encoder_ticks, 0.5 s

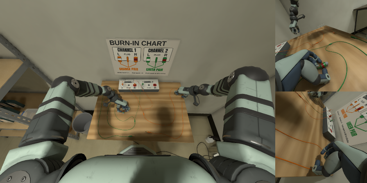R joints 101 26 -12 77 -43 -8 -76, 526 -319 37, 12 -8 -99, 53 84 0, 13, tips 14 22 91, 14 57 92, 5 36 62, -9 34 55. L joints 86 14 19 67 -25 -47 -72, 412 101 -2, -49 -4 -87, -8 100 0, 13, tips 15 -21 90, 14 -57 91, 5 -36 62, -8 -34 56. Torso joints 805. Base. Head 0 57. Camera 125 -1 724, 54 0 -84, 0 -100 0
3200,2349,1917,2924,1558,1959,1185,13,14,22,91,14,57,92,5,36,62,-9,34,55,3025,2213,2259,2815,1769,1512,1225,13,15,-21,90,14,-57,91,5,-36,62,-8,-34,56,805,0,0,2048,2047,2698

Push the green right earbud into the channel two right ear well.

3200,2349,1917,2924,1559,1959,1186,13,14,21,90,14,57,91,5,37,63,-9,34,55,3022,2213,2259,2814,1769,1513,1224,5,14,-26,90,15,-50,91,5,-36,62,-8,-34,55,805,0,0,2048,2047,2698
